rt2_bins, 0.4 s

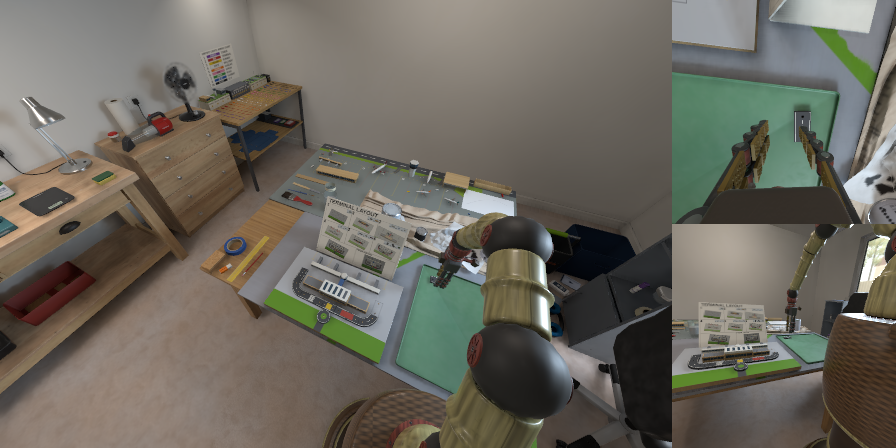R 652 -198 103, 0 1 -100, 98 -18 0, 49. Base. Camera 58 199 1051, 67 8 -74, 12 -99 0

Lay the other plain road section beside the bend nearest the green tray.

0 152 99 102 128 129 124 161 128 128 128
